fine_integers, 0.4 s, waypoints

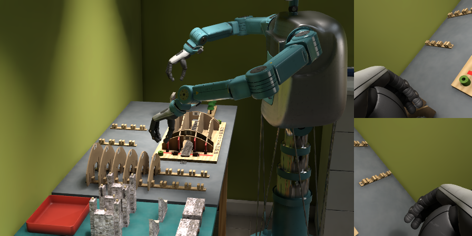R 501 -358 194, 0 0 -100, 100 1 0, 26, tips 15 27 124, 24 67 126, 7 67 126. L 571 259 113, 6 -2 -100, -90 42 -6, 15, tips 15 -32 124, 23 -61 125, 6 -62 125. Base. Camera 563 2150 817, -2 -95 -31, -100 3 0
50056,-35784,19395,22104,22320,-32,2552,1507,2659,12427,2354,6698,12570,652,6724,12551,57094,25873,11319,-16640,26186,-757,1470,1470,-3201,12397,2347,-6148,12548,645,-6193,12510,0,0,0

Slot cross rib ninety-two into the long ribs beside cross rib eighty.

50070,-35805,19413,22105,22317,-33,2579,1519,2632,12431,2353,6705,12569,650,6710,12549,60344,35136,10610,-19722,23885,-841,1513,1464,-3206,12400,2351,-6155,12547,644,-6216,12507,4,0,0
